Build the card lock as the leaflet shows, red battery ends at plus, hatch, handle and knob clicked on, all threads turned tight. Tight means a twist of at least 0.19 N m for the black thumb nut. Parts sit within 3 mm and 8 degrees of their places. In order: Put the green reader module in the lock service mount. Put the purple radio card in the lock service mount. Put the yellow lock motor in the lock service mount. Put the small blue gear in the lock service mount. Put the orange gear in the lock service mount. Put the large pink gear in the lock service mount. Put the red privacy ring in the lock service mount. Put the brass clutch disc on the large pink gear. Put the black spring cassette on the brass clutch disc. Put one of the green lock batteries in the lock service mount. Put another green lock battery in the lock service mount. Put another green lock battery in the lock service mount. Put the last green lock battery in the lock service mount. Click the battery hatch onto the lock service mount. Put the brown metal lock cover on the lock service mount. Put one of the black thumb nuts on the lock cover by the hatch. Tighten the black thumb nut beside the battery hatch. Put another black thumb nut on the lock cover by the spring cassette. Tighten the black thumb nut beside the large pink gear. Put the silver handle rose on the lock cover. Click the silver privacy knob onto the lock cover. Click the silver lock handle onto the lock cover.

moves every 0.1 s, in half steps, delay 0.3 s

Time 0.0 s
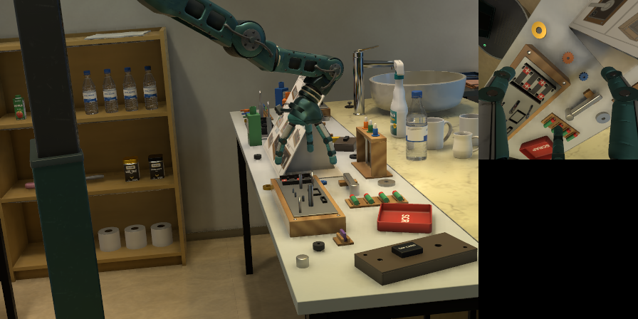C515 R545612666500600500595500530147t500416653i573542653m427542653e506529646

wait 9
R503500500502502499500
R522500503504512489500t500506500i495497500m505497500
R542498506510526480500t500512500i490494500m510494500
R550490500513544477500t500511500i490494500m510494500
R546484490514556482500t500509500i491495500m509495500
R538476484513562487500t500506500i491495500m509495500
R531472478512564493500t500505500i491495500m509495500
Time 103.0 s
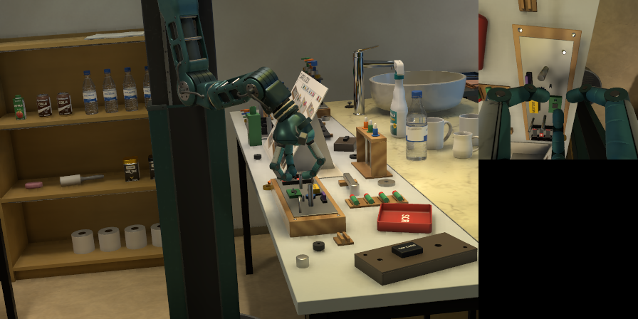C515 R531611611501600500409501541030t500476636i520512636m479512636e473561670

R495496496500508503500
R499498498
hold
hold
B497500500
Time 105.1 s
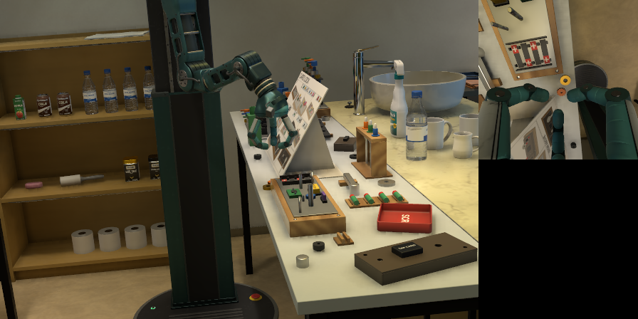C515 R522607675500600499418500558032t500475636i521512636m479512636e467562736

hold
hold
hold
hold
hold
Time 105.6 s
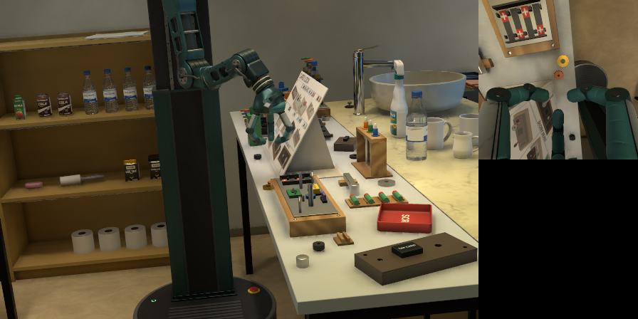C515 R521607687500600499418500557032t500475636i521512636m479512636e466562748

R499520506
R499544506
R499568506
R500576503
R499568506
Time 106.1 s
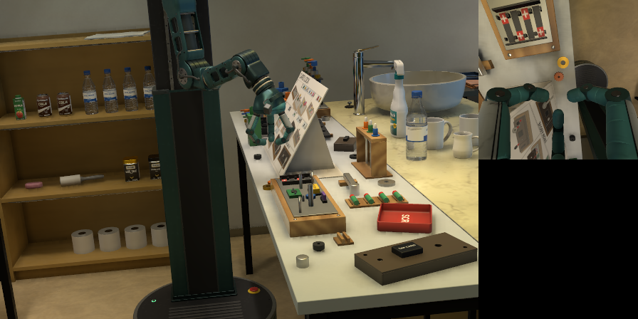C515 R521608686500600500418500557032t500475636i521512636m479512636e466562747

R501548504
R500528503
R500516500
R500508500
hold
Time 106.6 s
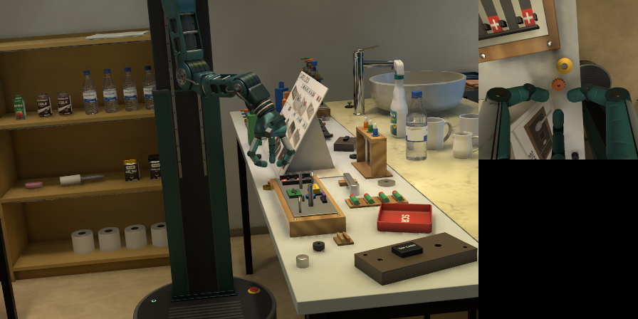C515 R521625688500600500418500557032t500475636i521512636m479512636e465562749

hold
hold
hold
R500520500
R500542500
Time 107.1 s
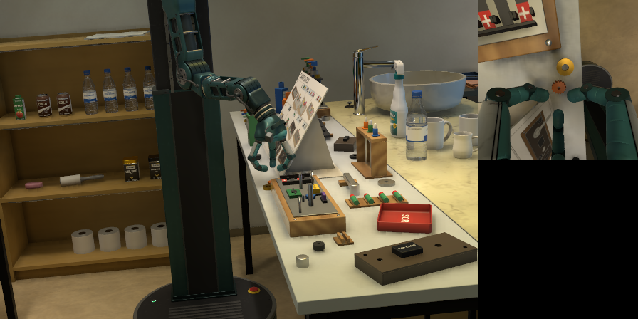C515 R521627688500600500418500557032t500475636i521512636m479512636e465562749

R500548500
R500540500
R500528500
R500518500
R500508500
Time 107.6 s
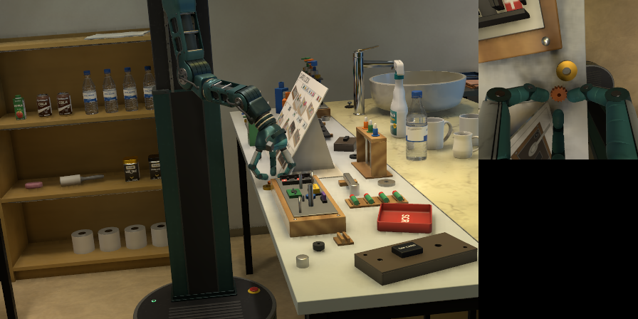C515 R521634688500600500418500557032t500475636i521512636m479512636e466562748

hold
hold
Rt500504500i498499500m502499500
Rt500506500i496498500m504498500
hold
Rt500504500i496498500m504498500
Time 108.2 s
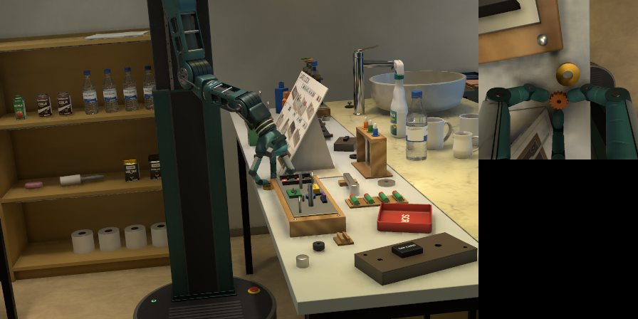C515 R521638688500600500418500557032t500476636i521512636m479512636e467562747

Rt500500499i499499499m501499499
Rt500502498i495497497m505497497
Rt500504496i492495494m508496494
Rt500505497
Rm507496496
Ri493496496
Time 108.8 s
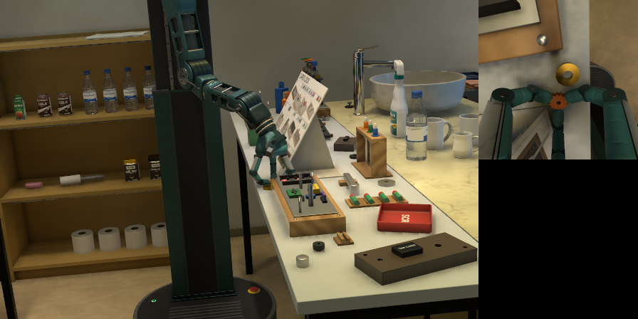C515 R521638688500600500418500557024t500480636i518510636m482510636e467562747

hold
hold
R500480500
R500458500
R500434500
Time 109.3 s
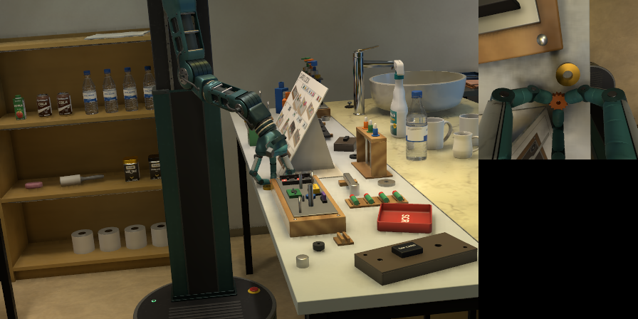C515 R521638688500600500418500557023t500481636i517510635m482510635e467562747

R499424498
R496426488502504499500
R493440475502508499500
R494464469501508502500
R494484472501508502500
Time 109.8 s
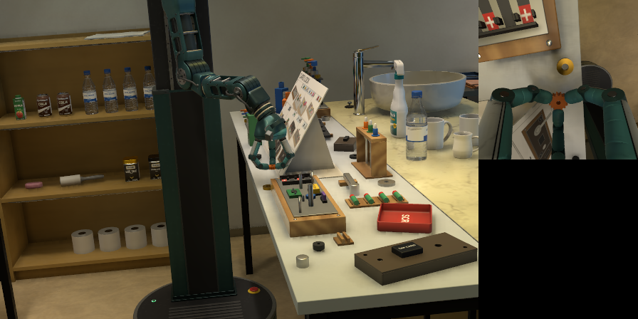C515 R521624688500600500418500558023t500481636i517510635m482510635e465562749

R494496479
R496498485500504500500
hold
hold
hold
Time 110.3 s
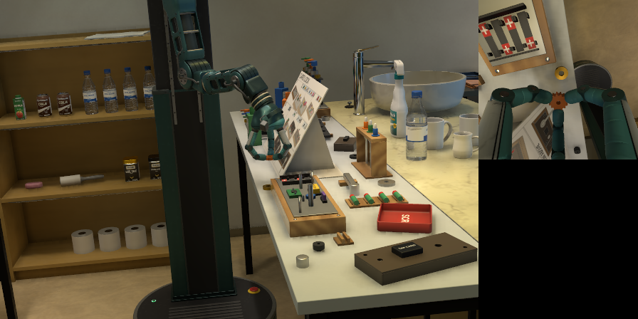C515 R519617681500600501422500562023t500481636i517510635m482510635e467561746

B504500500
B514500499
B529500498
B544500496
B555500495
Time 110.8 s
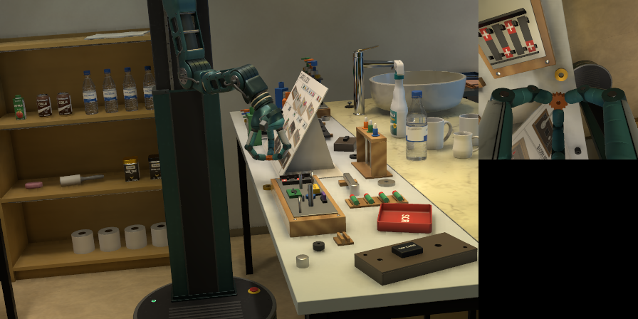C515 R519617680500600500422500563023t500481636i517510635m482510635e467561745

B562500495
B562500495
B558500495
B549500495
B536500497
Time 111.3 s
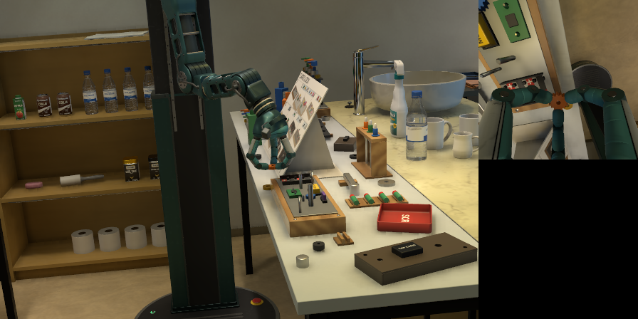C515 R520618654500600500423500564023t500481636i517510635m482510635e468561722

B521500498
hold
hold
hold
hold
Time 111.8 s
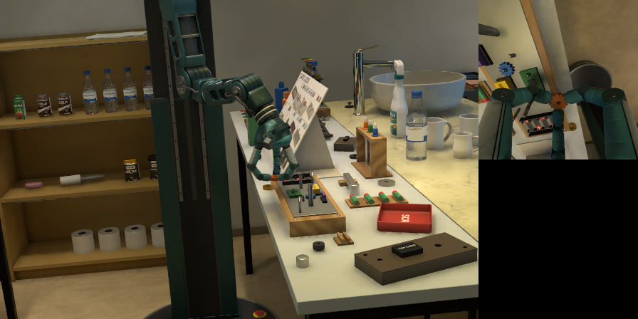C515 R520618633500600501424500565023t500481636i517510635m482510635e469561700

hold
hold
R514502482i494495496m506495496
R527502467i494495496m506495496
R544500446498500501500i494495496m506495496
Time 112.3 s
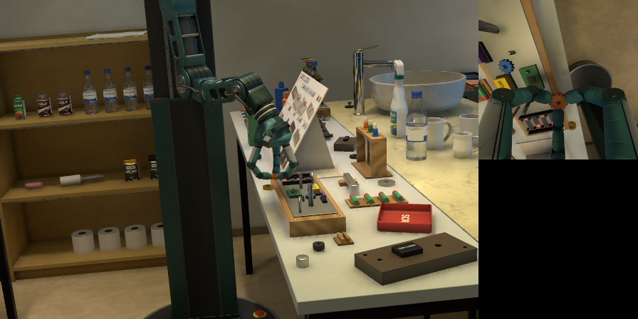C515 R520617634500600500424500565023t500481636i517510635m482510635e469561700

R556500432i494495496m506495496
R560502427i494495496m506495496
R553508434i494495496m506495496
R534516456i494495496m506495496
R517522477i494495496m506495496
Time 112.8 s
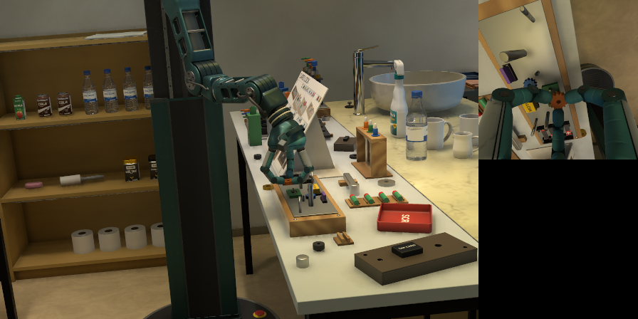C515 R530618622499600500424499565023t500481636i517510635m482510635e477557689

R505522494i494495496m506495496
R502514499i494495496m506495496
R498508501i494495496m506495496
Ri494495496m506495496
Ri494494496m506495496
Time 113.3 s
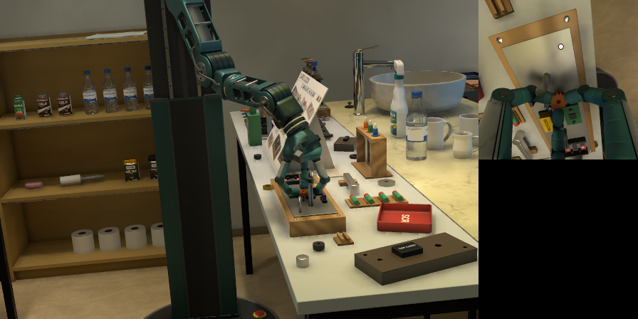C515 R536622614499600500424499565023t500481636i517510635m482510635e485551678

Ri494494496m506495496
Ri494494496m506494496
Ri494494496m506494496
Ri494494496m506494496
Ri494494496m506494496
Ri494494496m506494496
Ri494494495m506494496
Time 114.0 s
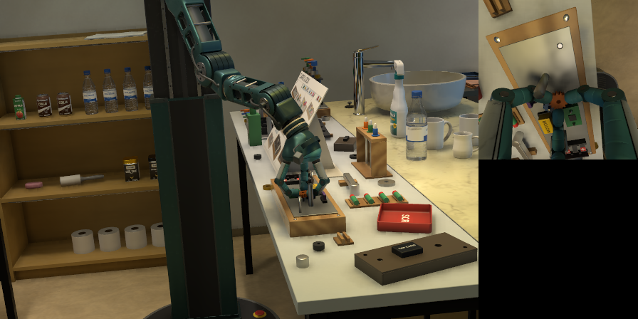C515 R536623614500600500424500565023t500481636i517510636m482510635e485551678

Ri494494495m506494496
R503502500i494494495m506494496
R503504500i494494496m506494496
R503508500i494494496m506494496
R503512500i494494496m506494496
R503514500502500499500i494494496m506494496
R503510500t500505497i494494495m505494496
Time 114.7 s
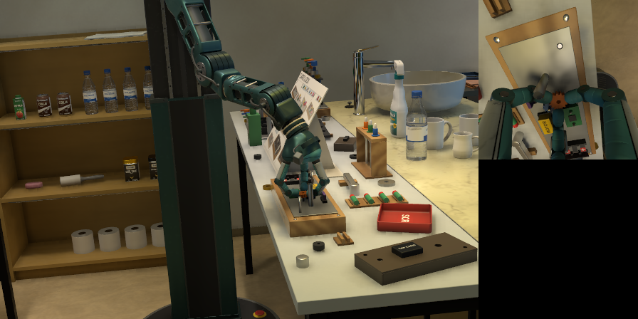C515 R536623614500600500424500565023t500481636i517510635m482510635e485551678

R503506500i494494495m505494496
Ri494494495m505494496
Rt500504497i495494496m504495497
Ri494494495m505495496
Rt500503498i495495497m504496498
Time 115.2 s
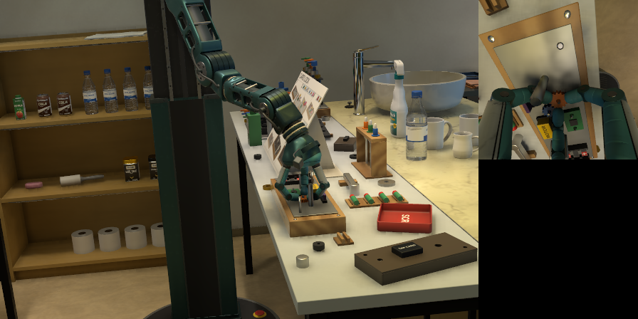C515 R536626614500600500424500565022t500481636i517510636m483510635e486550677

Rt500501499i498498499m501499499
Rt500499500i501500500m499500500
Rt500498500i501501500m499501500
Rt500497500i502501500m498501500
R499500498t500497500i503501500m497502500
Rt500497500m496502500
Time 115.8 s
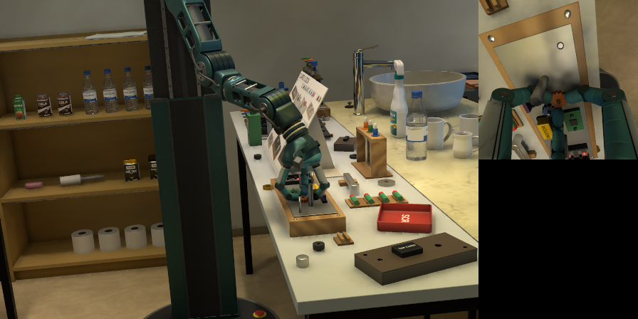C515 R536626614500600500424500565023t500481635i518510636m483510635e486550677

Ri502501500
hold
hold
hold
hold
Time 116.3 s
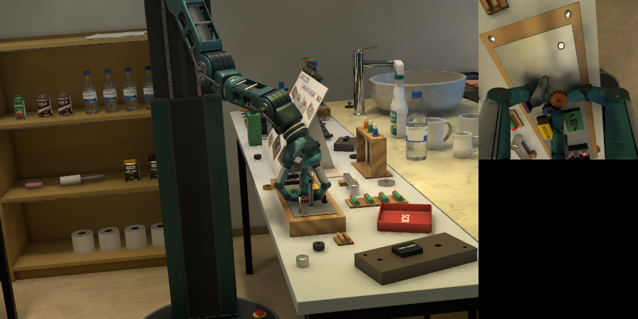C515 R536626614500600500424500565031t500476635i521512636m479512635e486550677

R500476500t500494500i505503500m495503501
R500450500498500501500t500492501i507504500m493504503
R500418500m495503501
R499400506
R497394525500494500500
R495410552500484500500
R489444584501474502500
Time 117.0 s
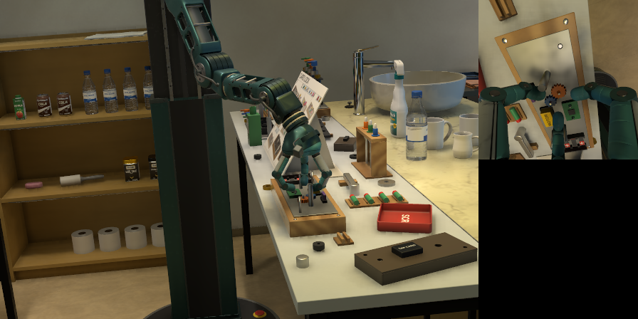C515 R536617614500600500424500565045t500469636i527515636m473516637e485552679

R486476607501468502500
R484498618503466500500
R487502621503464500500
R487502618501464502500
R487502618501464502500
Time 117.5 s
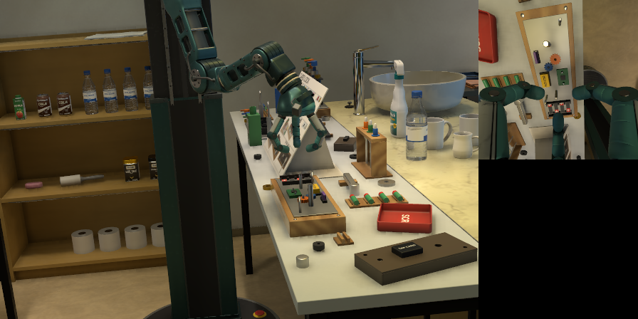C515 R534598629500600499415501553047t500468636i528516636m473516636e479557689

R486502619503464500500
R486502619503464500500
R484502618503464500500
R486502617500464500500
R486502617500464500500
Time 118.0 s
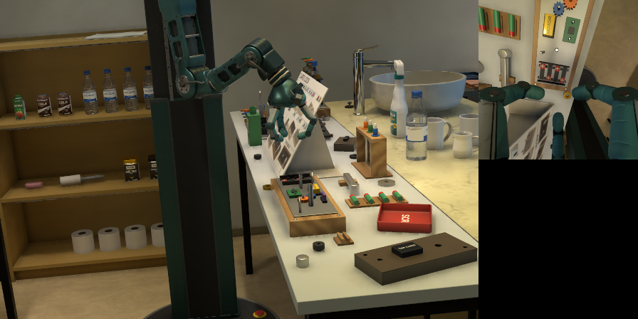C515 R531598659500600499403500523047t500468636i528516636m473516636e468562706

R487502618503464500500
R486502617503464500500
R486500617503466500500
R487500611503468500500
R489500601503470500500
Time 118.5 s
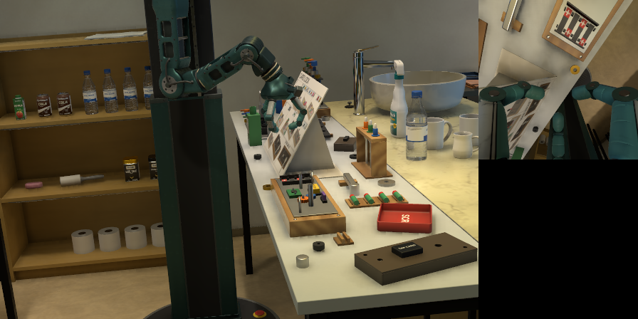C515 R528598690500600499400500491047t500468636i528516636m473516636e455563716

R492502579502476499500
R495502556502484499500
R498500534503490500500
R499500521503494500500
hold
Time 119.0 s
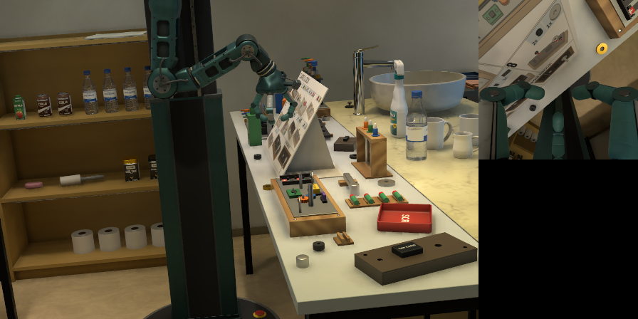C515 R525598716500600499407500465047t500468636i528516636m473516636e446562715

R500500503500498500500
hold
R500500500500500500500
B499500499
B495500499
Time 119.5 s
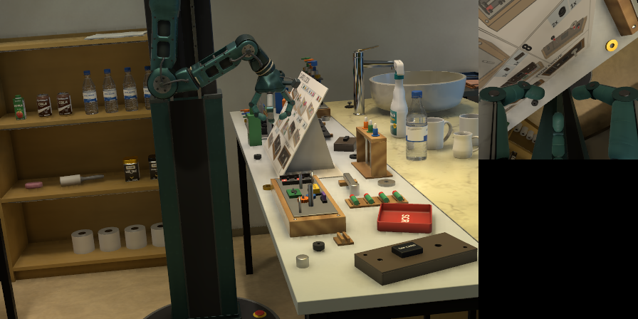C515 R524598721500600500409500459047t500468636i528516636m473516636e446562714

B486500500
B476500501
B466500502
B457500502
B448500503
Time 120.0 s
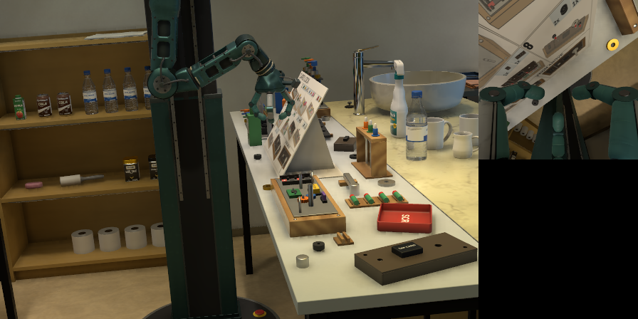C515 R524598723500600500409500460047t500468636i528516636m473516636e446562716

B441500503
B436500503
B432500502
B429500502
B427500503
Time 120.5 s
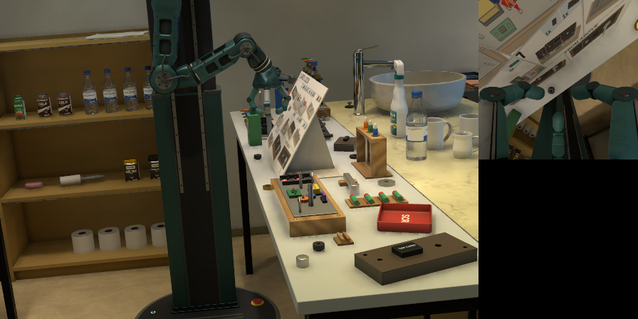C515 R523598747500600500409500459047t500468636i528516636m473516636e444562739

B428500503
B429500503
B432500502
B437500502
B443500502
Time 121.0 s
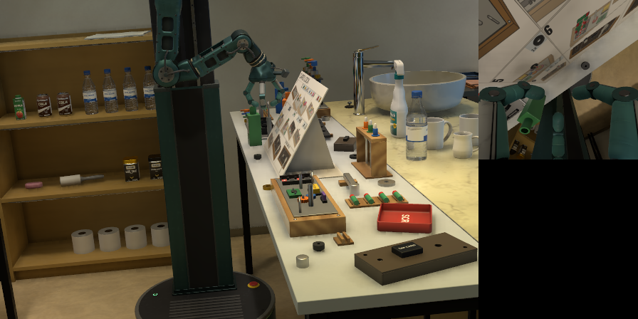C515 R521598784500600500409500458047t500468636i528516636m473516636e442562775

B450500502
B458500501
B468500501
B478500501
B487500500
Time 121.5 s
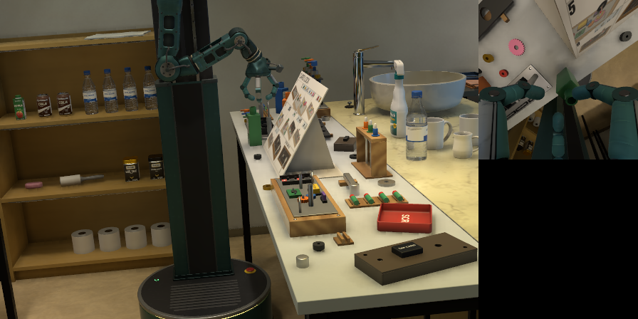C515 R518598816500600499409500458047t500468636i528516636m473516636e440562806

hold
hold
hold
hold
hold
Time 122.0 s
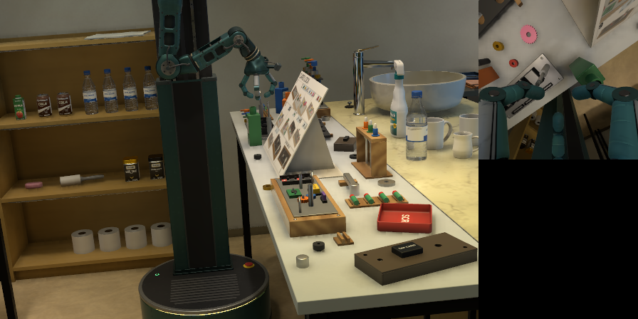C515 R518598826500600499409500457047t500468636i528516636m473516636e439562816

hold
R520496503
R542494503
R571496504
R589500508
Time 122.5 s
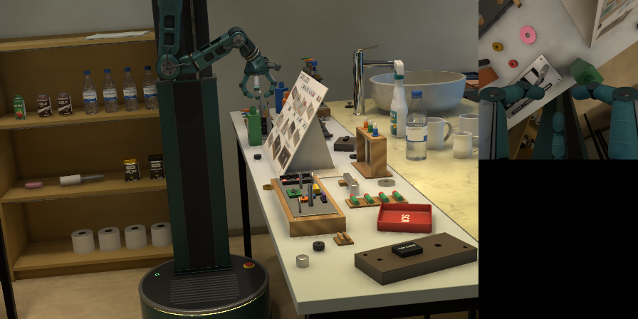C515 R518598826500600500409500458047t500468636i528516636m473516636e439562816

R600500509
R601504511
R593524509
R579548508
R548574504
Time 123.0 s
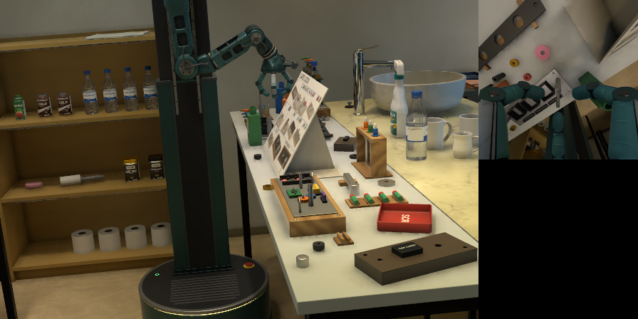C515 R535598827500600500409500458047t500468636i528516636m473516636e458563817

R521592501
R503594500
R497584500
R497564500
R497544500
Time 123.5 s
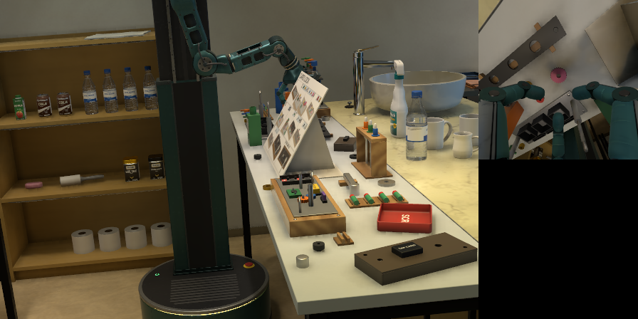C515 R552611828499600500409499458047t500468636i528516636m473516636e471561818

R500526500
R500516500
R500508500
hold
hold
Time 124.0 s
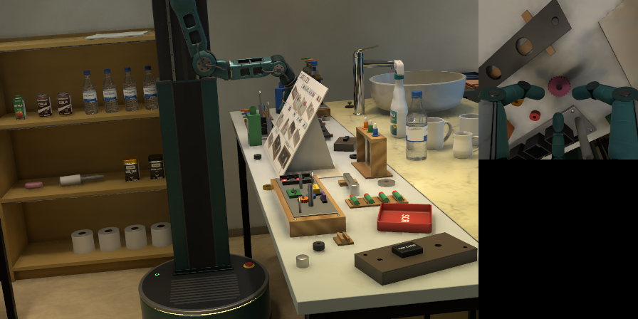C515 R552626828500600500409500458047t500468636i528516636m473516636e471561818

hold
hold
R500520500
R497540500
R497546500
R500536500
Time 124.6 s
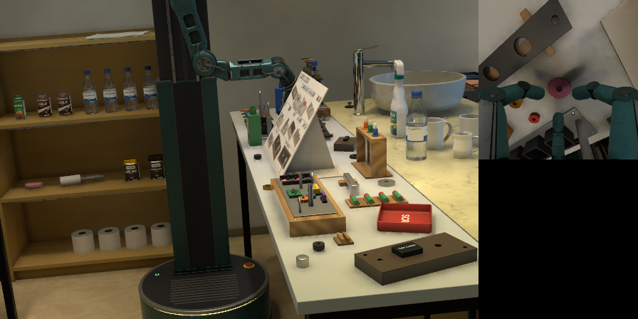C515 R552628828500600500409500458047t500468636i528516636m473516636e471561818

R500526500
R500518500
hold
R500502500
hold
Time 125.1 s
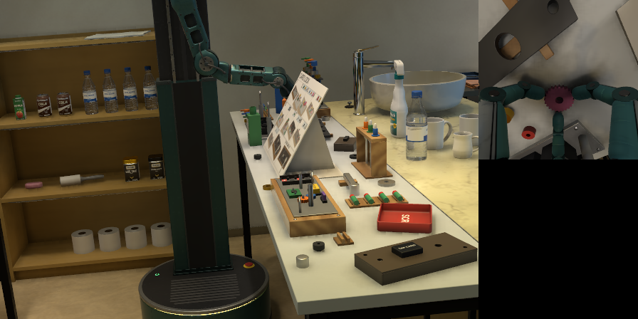C515 R552637828500600500409500458047t500468636i528516636m473516636e473561818

Rt500504500i496498500m504498500
R500500500501500502500
Ri496498500
Rt500502499i499499499m501499499
Rt500505498i495497497m505497497
Rt500507496i492495495m508495495
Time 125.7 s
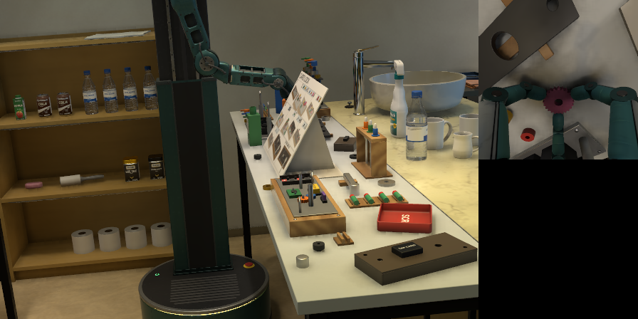C515 R552638828500600500409500458042t500471637i526515636m474515636e473561818

hold
Rt500506497
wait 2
R500476500500500497500
R500450500
R497422500
R497404500
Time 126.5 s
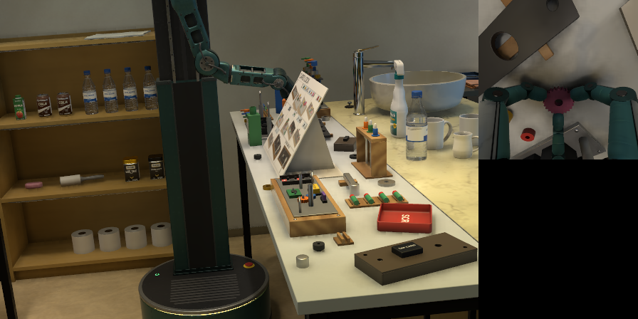C515 R552638828499600500409500458040t500472636i525515635m475514635e473561818

R500392500
R500390500
R499390498498498501500
R492392493498494501500
R469412476500476503500
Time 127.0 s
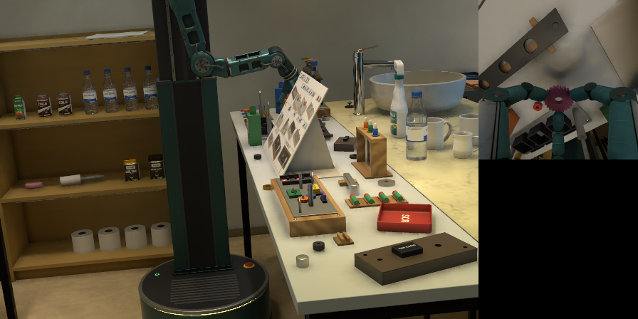C515 R552615828501600500409501458039t500472636i525514635m476514635e469561817

R444436457501458502500
R427466440500444500500
R420488435500440500500
R425500439498442501500
R435504449500448503500
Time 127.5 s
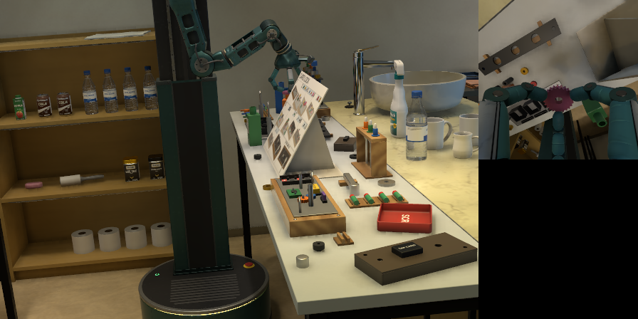C515 R544593822501600500420501441039t500472636i525514635m476514635e469561816

R452504461500460503500
R469504473501474502500
R482502483500484500500
R487502490500490500500
R494500495
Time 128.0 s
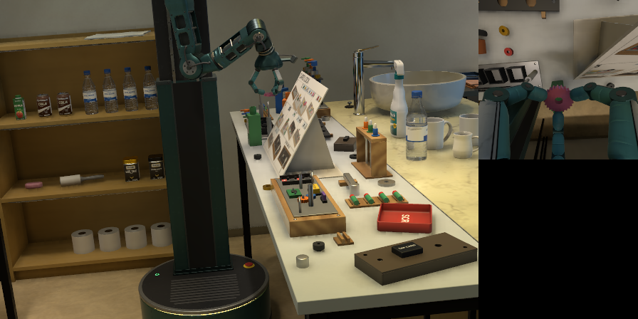C515 R528592809501600500452501412039t500472636i525514635m476514635e462562814

hold
R500500500498500501500
hold
hold
hold
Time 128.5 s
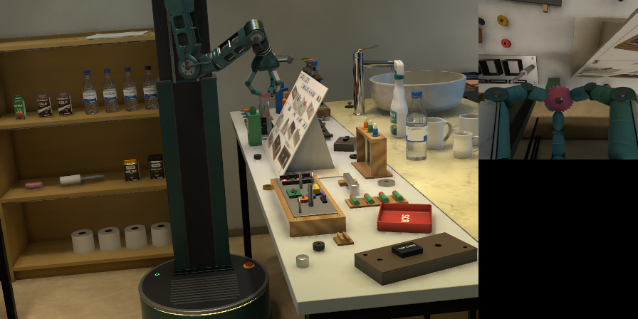C515 R525592808501600500458501409039t500472636i525514635m476514635e461562813

B503500501
B508500501
B515500500
B521500499
B526500499
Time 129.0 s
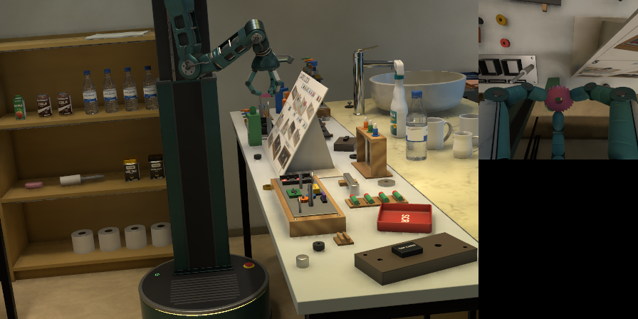C515 R525592807501600500458500409039t500472636i525514635m476514635e461562813

R501500494 B532500499
B538500499
B543500499
B548500499
Rt500506497i493497497 B553500499
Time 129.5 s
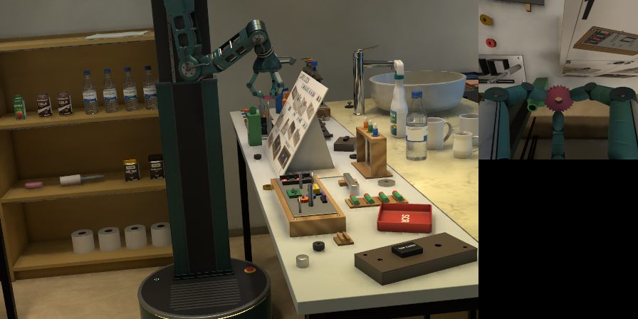C515 R526592794501600500458500409039t500472636i525514635m476514635e462562802

B557500500
B561500500
B565500499
B569500499
B571500499
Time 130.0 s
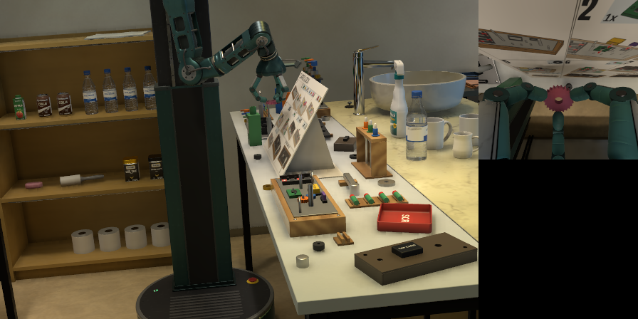C515 R528592768501600500457500410039t500472636i525514635m476514635e464562777

B573500499
B575500499
B577500499
B578500499
Ri493497497m508497497 B579500499
